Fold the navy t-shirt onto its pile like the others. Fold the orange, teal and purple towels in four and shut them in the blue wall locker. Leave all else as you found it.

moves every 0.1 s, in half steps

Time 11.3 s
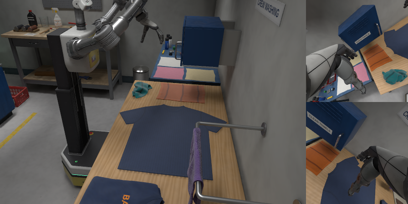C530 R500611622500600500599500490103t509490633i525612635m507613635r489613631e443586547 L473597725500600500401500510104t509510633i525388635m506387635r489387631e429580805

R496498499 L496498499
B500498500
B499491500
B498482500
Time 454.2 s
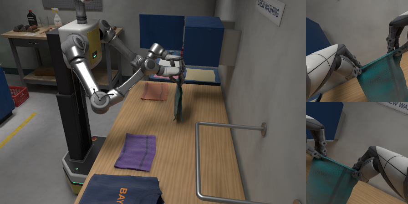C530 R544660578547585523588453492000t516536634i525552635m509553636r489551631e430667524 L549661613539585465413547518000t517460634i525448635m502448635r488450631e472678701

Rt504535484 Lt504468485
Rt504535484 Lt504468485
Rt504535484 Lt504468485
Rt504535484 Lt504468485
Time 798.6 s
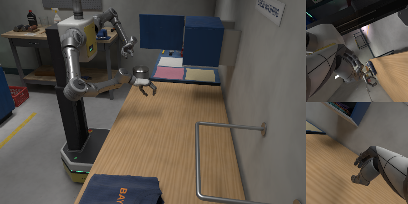C530 R498697607538592510593462496036t514525634i525577636m506577635r489577632e396654537 L452677738541527413591501542031t515473634i525425636m506425636r489425631e402609833

L513456582499512498500
L514444584500508500500
L517436587500506498500
L522430586500506498500
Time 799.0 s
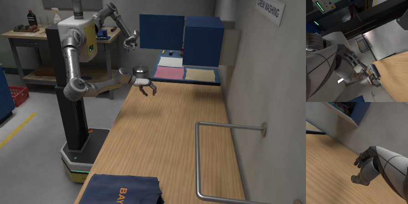C530 R498697607538592509593462496036t514525634i525577636m506577635r489577632e396654537 L455666756535526410593500536031t515473634i525425636m506425636r489425631e400596832

L523428580500508500500
L525428566498508500500
L527432550498506500500
L529438526500506500500
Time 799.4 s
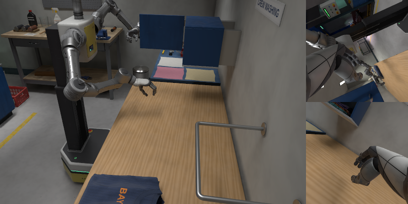C530 R498697607538592509593462496036t514525634i525577636m506577635r489577632e396654537 L461651771530526408595500531031t515473634i525425636m506425636r489425631e400588831

L532444506
L548448489
L566452477
L572460469e547558501
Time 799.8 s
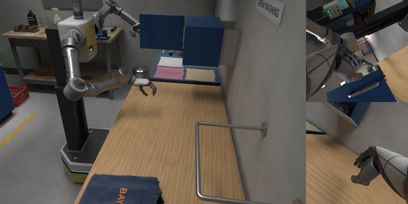C530 R498697607538592509593462496036t514525634i525577636m506577635r489577632e396654537 L471640770528527408596500529031t515473634i525425636m506425636r489425631e403593831

L568468466e552554497
L551476469
L530484479
L509490490
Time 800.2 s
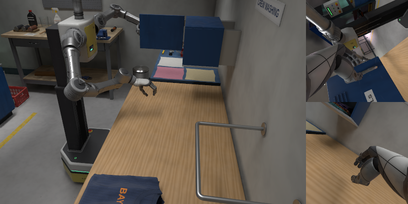C530 R498697607538592509593462496036t514525634i525577636m506577635r489577632e396654537 L483635764528527408596500529031t515473634i525425636m506425636r489425631e412602830

L499496496
hold
hold
hold
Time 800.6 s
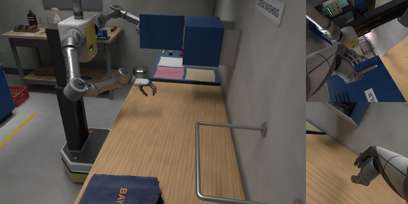C530 R498697607538592509593462496036t514525634i525577636m506577635r489577632e396654537 L483635763528526408596500530031t515473634i525425636m506425636r489425631e412602830

hold
L495498497
R499498498
hold
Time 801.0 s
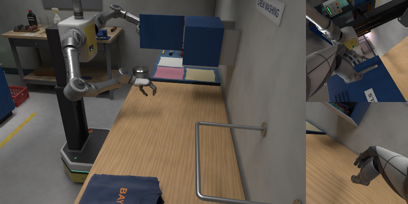C530 R498697607538592509593462496036t514525634i525577636m506577635r489577632e396654537 L483635763528526408596500530031t515473634i525425636m506425636r489425631e412602830

R499500498
hold
hold
L500500490
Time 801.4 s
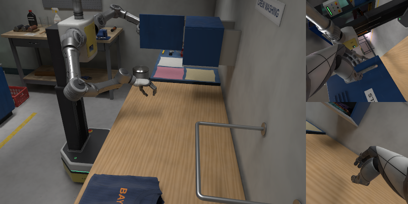C530 R498697607538592509593462496036t514525634i525577636m506577635r489577632e396654537 L483635763529526408596500530031t515473634i525425636m506425636r489425631e412602830

L502502482
L507504473
L508506467
L509508463
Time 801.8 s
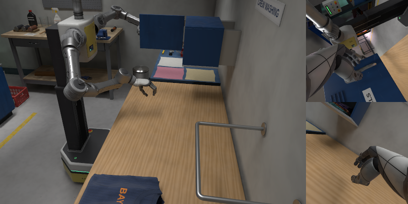C530 R498697607538592509593462496036t514525634i525577636m506577635r489577632e396654537 L485637758528526408596500529031t515473634i525425636m506425636r489425631e414605830

L509508465
L507506471
L505504479
L500500490
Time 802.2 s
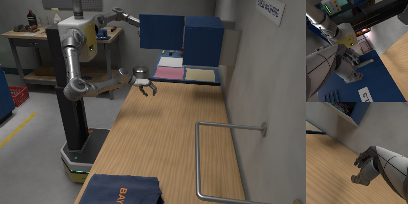C530 R498697607538592509593462496036t514525634i525577636m506577635r489577632e396654537 L487638752528526408596500529031t515473634i525425636m506425636r489425631e418609829

hold
hold
hold
Lt500497501i500504500m500504500r500503500
